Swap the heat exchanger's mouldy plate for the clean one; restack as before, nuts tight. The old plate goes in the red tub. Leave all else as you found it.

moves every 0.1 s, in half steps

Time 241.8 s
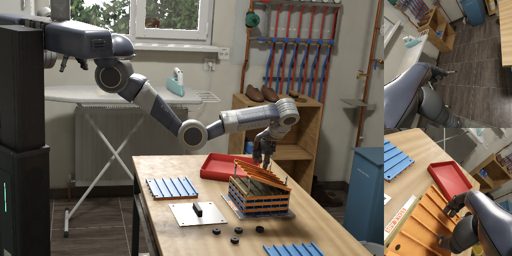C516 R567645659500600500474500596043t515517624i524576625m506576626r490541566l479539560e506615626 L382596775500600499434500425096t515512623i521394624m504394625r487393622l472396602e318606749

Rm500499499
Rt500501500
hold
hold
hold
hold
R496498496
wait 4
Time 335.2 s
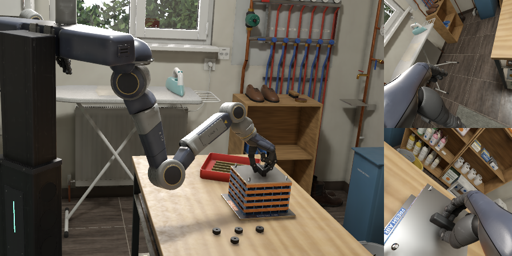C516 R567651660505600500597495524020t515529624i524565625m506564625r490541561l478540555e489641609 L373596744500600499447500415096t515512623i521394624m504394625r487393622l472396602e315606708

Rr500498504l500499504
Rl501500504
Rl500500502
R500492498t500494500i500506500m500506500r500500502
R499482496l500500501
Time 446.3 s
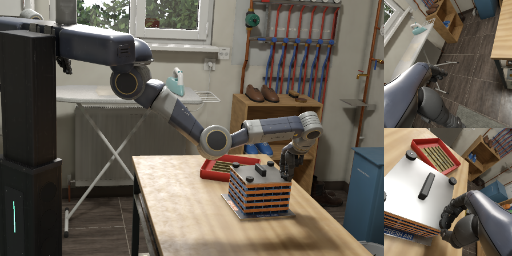C516 R588652648500600500496500600016t511530624i524562625m505562625r491540560l479541554e522612602 L374596743500600499447500415096t515512623i521394624m504394625r487393622l472396602e315606707

R498498500500564500500t507523492i497486496m500490496r500501497l500500498
R498498500500566500500t509524491i497486495m500489495l500500498
R498498500500566500500
R498500498500566500500t509525490r499501498l500501498
R498498500500564500500t509529489i497484494m500488495
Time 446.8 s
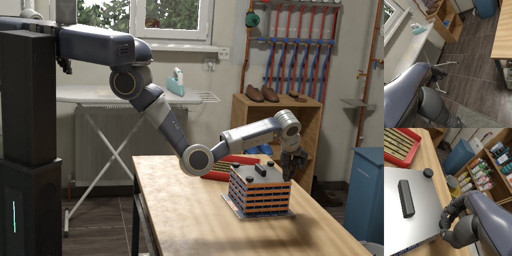C516 R588652648500600500555500584016t512530624i524562626m505561624r490541557l479541552e510626599 L374596743500600499447500415096t515512623i521394624m504394625r487393622l472396602e315606708

R498498500500564500500t510532487i496482493m500487494r499501499
R498498500500566500500r500502499
R498498500500566500500t510532486
R498498500500564500500
R498498500500564500500e491510517
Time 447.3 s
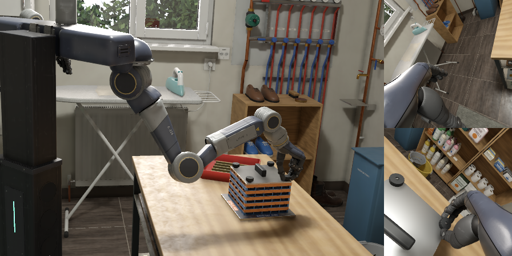C516 R588652647500600500593500538016t512530624i523562626m505561624r490543556l478542551e503633603 L374596743500600499447500415096t515512623i521394624m504394625r487393622l472396602e315606708

R498498500500566500500
R498498500498566500500
R500498500498566500500
R500498500500564500500
R500498500500558500500
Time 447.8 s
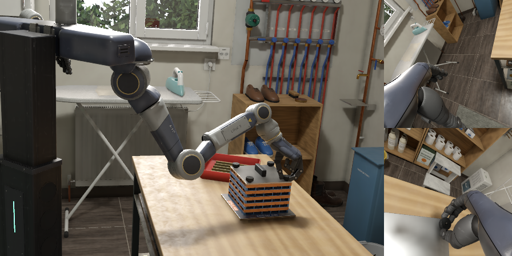C516 R588652648501600500598499479016t512530624i523562626m505561624r490543556l478542551e503633610 L373596744500600499447500415096t515512623i521394624m504394625r487393622l472396602e315606708

R500498500500552502500t511532486i497481492
R500498500500548502500e526482523
R500498500500546502500
R500498500500546500500
R500498500500548500500
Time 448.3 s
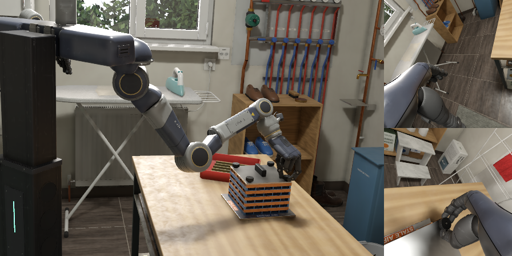C516 R588652648501600500579499439016t512530624i523562625m505561624r490543556l478542551e508630617 L373596743500600499447500415096t515512623i521394624m504394625r487393622l472396602e315606708

R500498500500548502500
R500498500500546502500
R500498500500538502500
R500498500500526502500t509525491i498485495m500490496
R500498500500514500500t503509498i500495499m500497499
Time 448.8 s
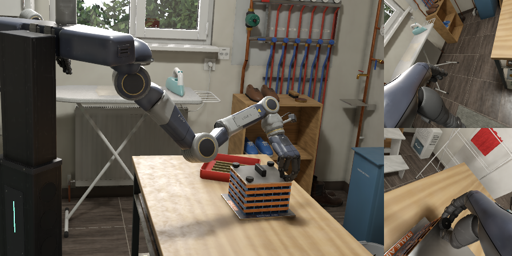C516 R588652648501600499555499417017t512530624i523562626m505561625r490543556l478542551e513624624 L373596744500600499447500415096t515512623i521394624m504394625r487393622l472396602e315606708

Rt500499500i500501500m500501500
Rt500498500i500502500m500502500
Rt501497500i499503500m500503500
Rt501497500i499504500m500504500
Rt502496500i500504500m500505500r500498504l500498504
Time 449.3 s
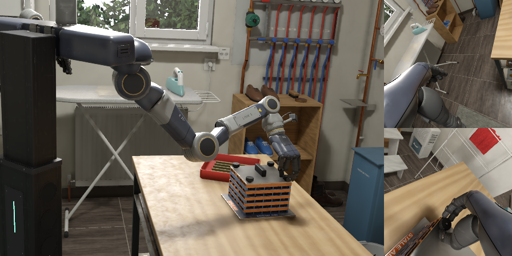C516 R588652648501600500554499416024t512526624i523566626m505565625r490543556l478542551e513624625 L374596744500600499447500415096t515512623i521394624m504394625r487393622l472396602e315606708

Rt502498500m501504500r500499503l500499503
R498500498500496502500m501501500r500498507l501498506
R498500498500470502500t502501500r500499504l500499504
R498500498502444500500l500500503
R499498496502432500500r500500502l500500502e469532449
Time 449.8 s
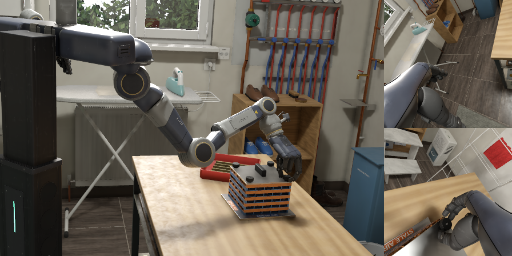C516 R588652648500600500575500434028t515525624i523569626m506568625r490540562l478540557e510627621 L374596744500600499447500415096t515512623i521394624m504394625r487393622l472396602e315606708

R496498497500428500500r500500502
R498500498500428498500
R498500500500428498500r500500502l500500501
R498498500500428500500e479512459
R500498498500430500500r500500502
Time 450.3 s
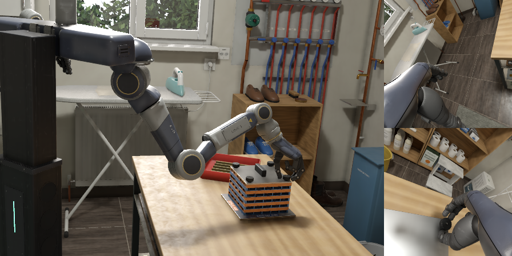C516 R588652648500600500600500496028t515525624i523569626m506568625r490540565l478539559e503633609 L374596744500600499447500415096t515512623i521394624m504394625r487393622l472396602e315606708

R501500496500430500500
R499498496502434500500
R498498498502458500500
hold
R498500498500498500500
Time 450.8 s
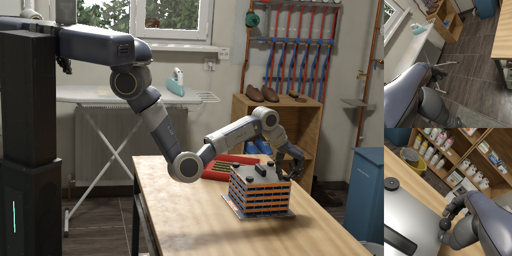C516 R588652648500600500594500534028t515525624i523569626m506568625r490540566l478539559e502633604 L374596743500600499447500415096t515512623i521394624m504394625r487393622l472396602e315606708

R498498498
R498498498500496500500
R498500498500470500500
R498500498500444500500
R500498498500432500500
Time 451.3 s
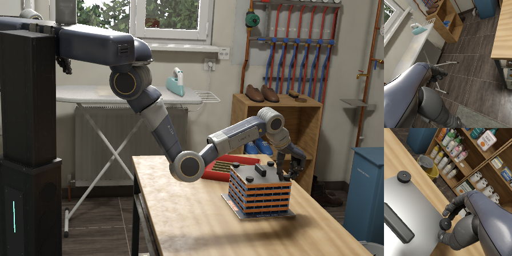C516 R588652648500600500581500559028t515525624i523569626m506568625r490540566l478539559e504632602 L373596744500600499447500415096t515512623i521394624m504394625r487393622l472396602e315606708

R500498498500434500500e527472477
R498498500502458498500
R498498498
R498498500500498500500
R498498500
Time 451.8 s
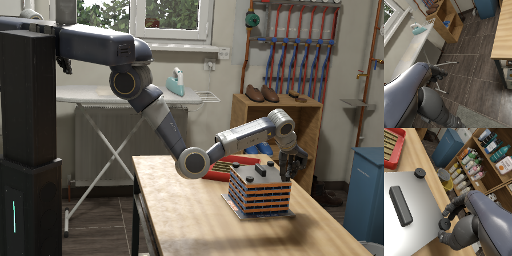C516 R588651648500600500563500578028t515525624i523569626m506568625r490540566l478539559e507628599 L374596743500600499447500415096t515512623i521394624m504394625r487393622l472396602e315606707

Rt500503500i501494499m500496500
Rt500504500
Rt500504500i500494499m500495500
Rt500499500i500496500m500495500
Ri500501500m500495500
Rt500506499i500498500m500498499
Rt502519495i498493497m499493496r500500497l501500498
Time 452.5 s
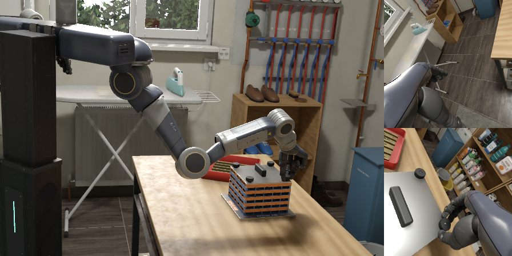C516 R588652648500600500563500577021t515526624i524563625m506562626r490540566l478539559e507628599 L374596744500600499447500415096t515512623i521394624m504394625r487393622l472396602e315606707

Rt502525492i498489497m499490495
R498498498500502500500t502520494i499492497m499491496l501501497
R498498498500518500500t502522493i499490497m500490496r500500497
R498498500500538500500l500500498
R498498500500546500500t503523492i498489496m500489495r500500497l500500498
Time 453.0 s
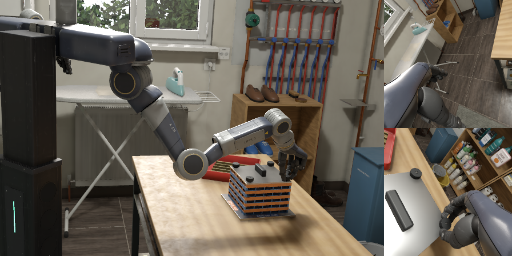C516 R588652648500600500573500568017t513530624i524562625m506562625r490540562l479540556e505630599 L374596744500600499447500415096t515512623i521394624m504394625r487393622l472396602e315606707

R498498498500546500500t505525491m499487494r500500497l500500498
R500498498500546500500t508528489i497488496m499485493l500501498
R500498498500548500500t509531487i497487495m499483492r499500497l500501498
R498498498500548498500l500501498
R498498498500546498500t510530487r500501498l500501498
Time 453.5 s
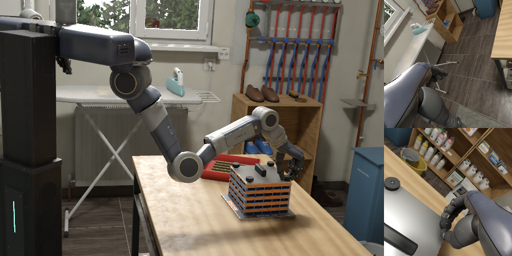C516 R588652648500600500595500530016t511530624i524561625m506563625r490540558l478541552e502633604 L374596744500600499447500415096t515512623i521394624m504394625r487393622l472396602e315606707

R500498498500546500500
R500498498500544502500
R500498498500532500500i497486494r500501499
R498498498498518500500t507523492i498489496m500488495
Rt502508498i499496499m500496498
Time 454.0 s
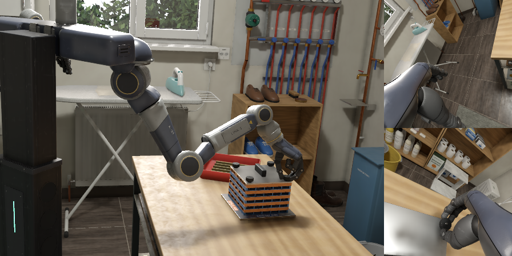C516 R588652648500600500600500499017t513530624i524561625m506562625r490542556l478542551e502634608 L374596744500600499447500415096t515512623i521394624m504394625r487393622l472396602e315606707

R498498498500502500500t500499500i500501500m500501500r500499501
Rt500498500i500502500m500502500
Rt500497500i500503500m500503500
Rt500497500i500504500m500503500
hold
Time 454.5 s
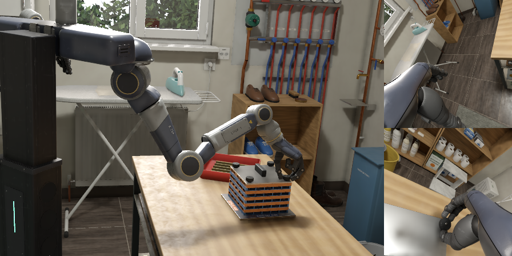C516 R588652648500600500600500498024t512526624i524565625m506566625r491541557l478542551e502634608 L374596743500600499447500415096t515512623i521394624m504394625r487393622l472396602e315606707

R500500500t501498500l500500501
R500500500500496500500t502499500m500501500r500500503l500500503e504496493
R498500500500474500500l501498505
R498498498500452500500t502500501i499501501l500499503
R498498498500442500500r500500505l501497504
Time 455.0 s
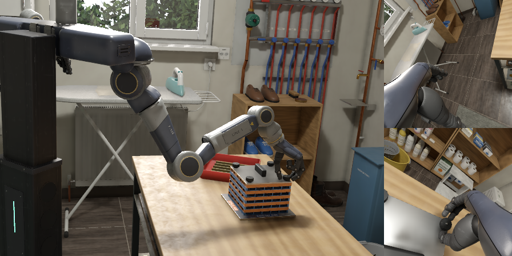C516 R588652648500600500599500516028t514525624i524567625m506568625r491541560l479540555e502633605 L374596744500600499447500415096t515512623i521394624m504394625r487393622l472396602e315606707

R500498498500440500500
R500500498502440500500r499500504l501499503
R498500498502440500500
R498500498500440500500r500500502l500500501
R498498498500444500500l500500501
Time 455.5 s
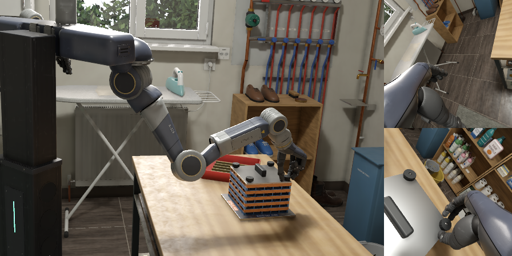C516 R588652648500600500574500567028t515525625i523568626m506568625r490540565l479539559e505630600 L374596743500600499447500415096t515512623i521394624m504394625r487393622l472396602e315606707

R498498498500466500500
R498498498500488500500
R498500498
hold
Rt500506500i500494500m501496500
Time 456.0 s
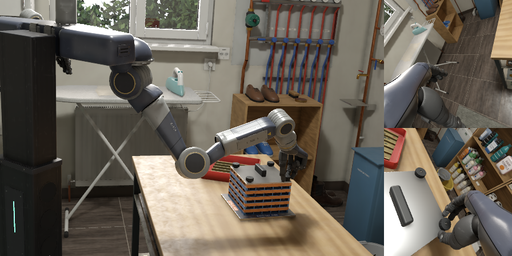C516 R588652648500600500563500577028t515525625i523568626m506568625r490540566l479539559e507628599 L374596744500600499447500415096t515512623i521394624m504394625r487393622l472396602e315606707

Ri500493500m501495500
Rt500506500i500493500m500495500
Rt500501499i500495499m500495500
Rt501508498i500494498m500497499
Rt502521493i499489496m500492496r500500498l500501498
Rt504533487i497484494m499487493r500500497l501500497
Rt504536485i497482493m499486493
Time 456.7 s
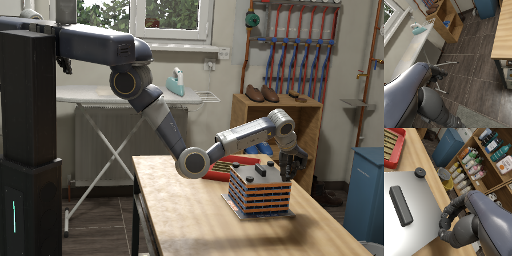C516 R588652648500600500563500577017t515529624i524562626m506562625r490541564l479539558e507628599 L374596743500600499447500415096t515512623i521394624m504394625r487393622l472396602e315606707

R498498500500502500500r500500497l501500497
R498498500500518500500r500500497e493506496
R498498500500536500500l500500498
R500498500500544500500r499500497l500500498
R500498500500546498500
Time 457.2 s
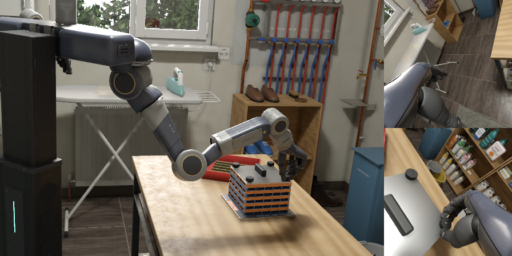C516 R588652648499600500579501561016t512530624i525560625m507562625r490540561l479539554e505631600 L374596743500600499447500415096t515512623i521394624m504394625r487393622l472396602e315606708

R500498498500548498500t508534485m499485493r500500497l500501498
R500498498500548500500
R501498496500546500500t512533486r500501498l500501498
R501498496500546500500t514533486
R501498496500548500500
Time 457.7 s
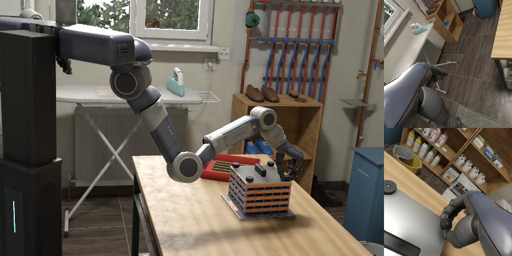C516 R588652648500600500597500523014t507531623i525558625m507564625r490541557l479541552e502634605 L373596744500600499447500415096t515512623i521394624m504394625r487393622l472396602e315606707

R501498496500546500500t517533485m498483492r500501499l500501499
R501498496500532500500e509496508
R501496496498518500500t516525491i496489496m499487494
Rt507508499i498497499m501495499
Rt501498501i500501500m501501500r500499501l500499501
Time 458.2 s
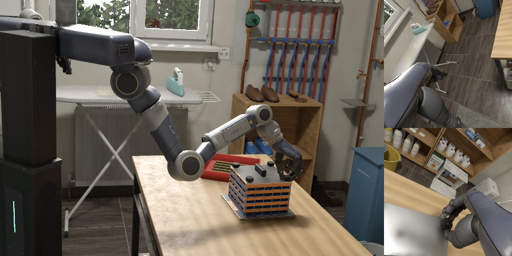C516 R588652648500600500600500499013t504532623i526558625m506564625r490542556l478542551e503633607 L373596744500600499447500415096t515512623i521394624m504394625r487393622l472396602e315606708

Rt501497500i500502500m501502500
Rt501497500i500503500m500504500
Rt501496500i500503500m500505500
R498500500t506495501i499508500r500500502l501499503
Rt508496501i498507500m500501500r500500506
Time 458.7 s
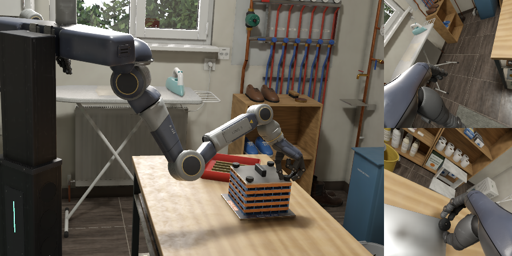C516 R588652648500600500600500498024t506527623i526564625m506568625r490541558l478540552e503633607 L374596743500600499447500415096t515512623i521394624m504394625r487393622l472396602e315606708

Rt508498501i498505500
Rr500500503l500499505
R498500498502496500500t503501500i499500500r500500502
R498500498502474500500r500500502
R498498500500452500500
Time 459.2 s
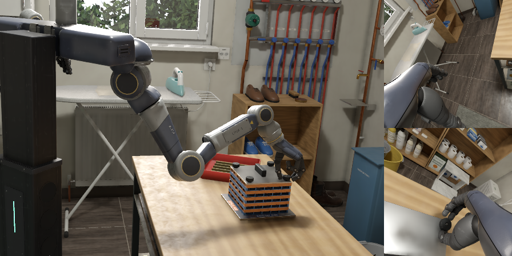C516 R588652648500600500600500506028t514525624i524569625m506568625r490540564l478539559e503633606 L374596744500600499447500415096t515512623i521394624m504394625r487393622l472396602e315606708

R498498498500442500500r500500502l500500501
R498498498500440500500
R498500498500440500500
R498500498502440500500
R498498498502440500500
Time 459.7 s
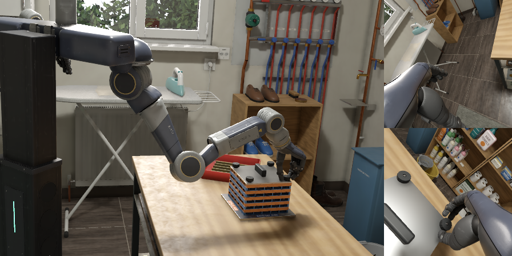C516 R588652648500600500581501558028t515525624i524569625m506568625r490540566l478539559e504631601 L374596743500600499447500415096t515512623i521394624m504394625r487393622l472396602e315606708

R498498498500444498500e522476482
R500498498500466498500
hold
hold
R496498499500500500500
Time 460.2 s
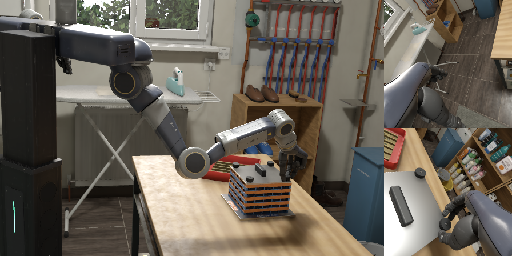C516 R588652648500600500563500577028t515525624i524569625m506568625r490540566l478539559e507628598 L374596743500600499447500415096t515512623i521394624m504394625r487393622l472396602e315606707

R498496498t500498500i500502500m500502500
R498486498
R498472502500496500500
R495462515500484500500
R490458533500466500500
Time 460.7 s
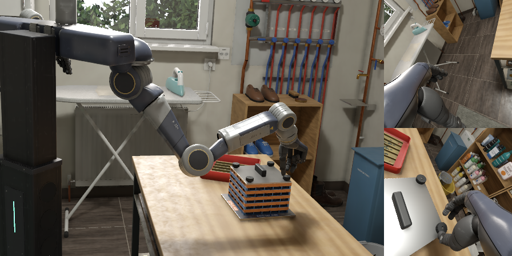C516 R587646650500600500556500583031t515524624i524570625m506570625r490540566l478539559e510626598 L374596743500600499447500415096t515512623i521394624m504394625r487393622l472396602e315606707

R483470558500442500500
R479486577500422500500
R476494589500412500500
R474498589502410500500
R476504579502420500500
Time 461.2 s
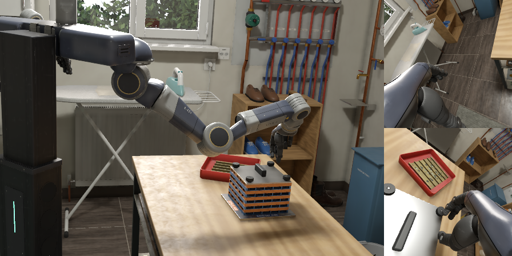C516 R581643672500600500485500599032t515524624i524571625m506570625r490540566l478539559e523612610 L374596744500600499447500415096t515512623i521394624m504394625r487393622l472396602e315606707

R481508564500436500500
R486510538500460500500
R493510515500482500500
R498508502502494500500
R498502498
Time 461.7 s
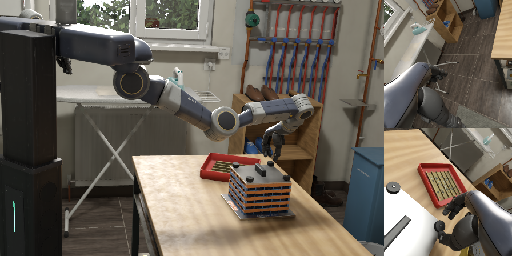C516 R579646680499600500459500591032t515524624i524571625m506570625r490540566l478539559e527603621 L374596743500600499447500415096t515512623i521394624m504394625r487393622l472396602e315606707

R498500498500500498500
hold
hold
R498504500t500501500
R498512498t501506499i500498499m500497499l501501499
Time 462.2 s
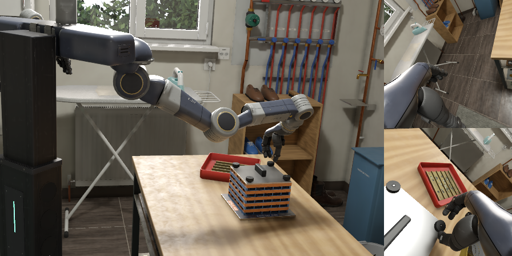C516 R579647680500600500460500591031t515524624i524570625m506570625r490540566l478539559e527604621 L374596744500600499447500415096t515512623i521394624m504394625r487393622l472396602e315606707

R498520498t501500500i499500500m499500500l501500500
R498524498t501506499i500497500m500497499r500500499l501500499
R498520498t501512497i499494499m500495498r500500497l500500498
R498512500t500501501i500498501m500498501r499500500l500500501
Rt499495501i500497500m500497501l500500501
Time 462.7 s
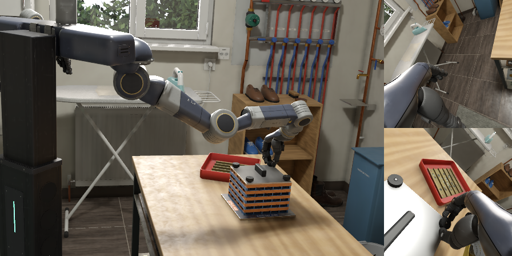C516 R579651679500600500460500591022t516529624i523567625m506566625r490540565l479539559e526605621 L374596743500600500447500415096t515512623i521394624m504394625r487393622l472396602e315606707

Rt500501500i501500500m500501501
R498500500t501517495i499492497m500493497r500500499l500501498
Rt503530490i498487496m499488495r500500497l501500497
Rt503532487i498486495m499486494
R498498500500504500500i498486496r500500497l501500497
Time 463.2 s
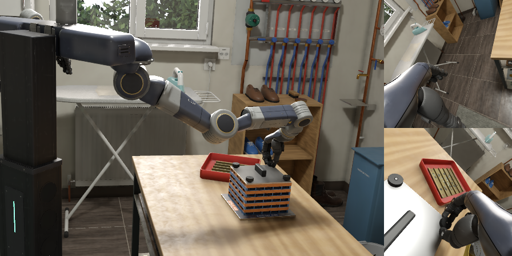C516 R579652679500600500460500592017t515532623i523564624m505563624r490540563l479539557e526605621 L374596743500600500447500415096t515512623i521394624m504394625r487393622l472396602e315606707

R498498502500520500500i498485495r500500497
R498496502500538500500l500500498e482538466
R498498500500552500500r500501497l500500498
R498498500502562500500l500501498
R498498502502566498500
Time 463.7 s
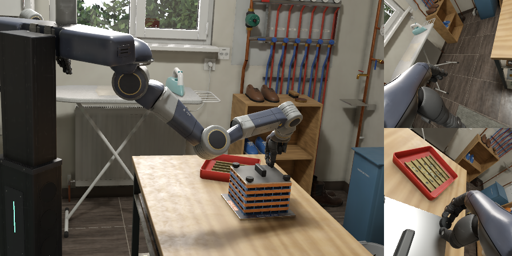C516 R579652679500600500495500600016t515532624i523564624m505563624r490541559l479540553e521616613 L374596743500600499447500415096t515512623i521394624m504394625r487393622l472396602e315606708

R498498502500566498500r500501497l500501498
R500498502500564500500
R500498502500566500500
R500498502500566500500
R500498500500566498500r500502499l500501499
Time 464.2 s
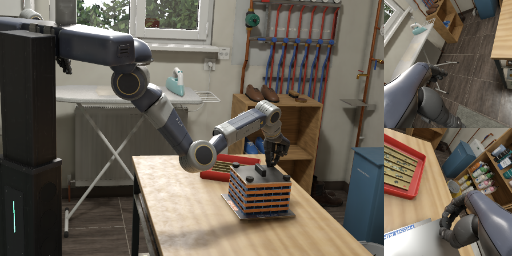C516 R579652679499600500559500581016t515531624i523563624m505563624r490542556l478541551e511627610 L373596743500600499447500415096t515512623i521394624m504394625r487393622l472396602e315606708

R500498500500566498500e480518506
R500498500500566500500
R502496500500566500500
R502498500500566498500
R502498500500566498500
